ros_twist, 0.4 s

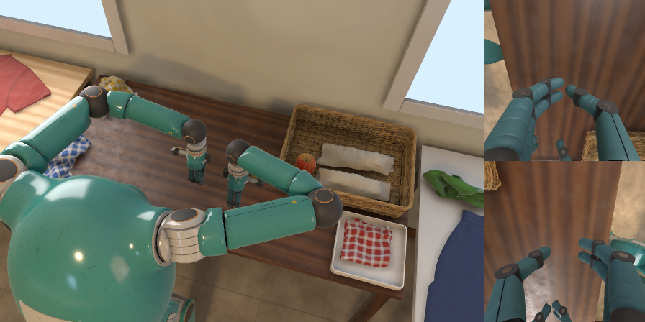R 339 -272 884, -1 0 -100, -100 -1 1, 42, tips 0 -30 145, 12 30 146, -12 29 146. L 372 -129 887, 0 0 -100, 100 -1 0, 2, tips 0 10 145, 12 -9 147, -12 -9 146. Base. Camera -328 -465 2050, 56 15 -81, 29 -96 2

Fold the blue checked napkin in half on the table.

right_twist: {linear: {x: 0.000, y: 0.000, z: 0.000}, angular: {x: 0.00, y: 0.00, z: 0.00}}
right_gripper: {position: 0.042}
right_thumb: {thumb_x: 0.000, thumb_y: 0.000, thumb_z: 0.000}
right_index: {index_x: 0.000, index_y: 0.000, index_z: 0.000}
right_middle: {middle_x: 0.000, middle_y: 0.000, middle_z: 0.000}
left_twist: {linear: {x: 0.000, y: 0.000, z: 0.000}, angular: {x: 0.00, y: 0.00, z: 0.00}}
left_gripper: {position: 0.003}
left_thumb: {thumb_x: 0.000, thumb_y: 0.000, thumb_z: 0.000}
left_index: {index_x: 0.000, index_y: 0.000, index_z: 0.000}
left_middle: {middle_x: 0.000, middle_y: 0.000, middle_z: 0.000}
cmd_vel: {linear: {x: -0.001, y: 0.136}, angular: {z: -0.003}}
